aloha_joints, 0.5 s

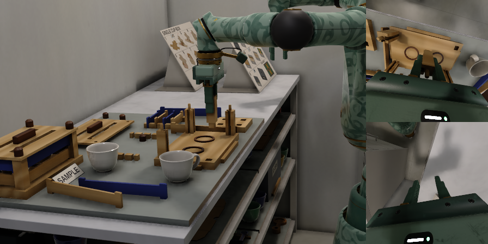R joints 130 74 -115 123 -116 109 -108, 400 -346 179, 0 0 -100, 87 50 0, 40. L joints 110 63 -102 105 127 -104 73, 484 335 146, 0 -1 -100, 2 100 -1, 24. Torso joints 283. Base. Camera 97 1752 500, 30 -92 -26, -95 -30 -5
[1.928, 1.091, -1.774, 1.826, 2.221, -1.823, 1.273, 0.22, 2.263, 1.299, -2.004, 2.142, -2.026, 1.899, -1.890, 0.36, 0.283, 0.000, 0.000, 0.000]

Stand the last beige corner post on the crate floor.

[1.833, 1.296, -1.743, 1.725, 2.141, -1.790, 0.962, 0.00, 2.262, 1.298, -2.005, 2.141, -2.027, 1.899, -1.890, 0.36, 0.283, 0.000, 0.000, 0.000]
